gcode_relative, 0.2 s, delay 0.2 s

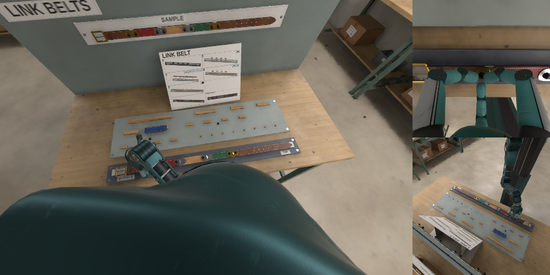R 210 349 34, 0 0 -100, -3 -100 0, 12, tips 0 -15 135, 12 7 135, -12 7 135. Base. Head 19 62. Camera 90 21 743, 44 15 -89, 33 -95 0

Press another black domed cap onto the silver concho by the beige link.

G91 G1 X22.7 Y13.6 Z1.9 A0.0 B0.0 C0.0 S15.2
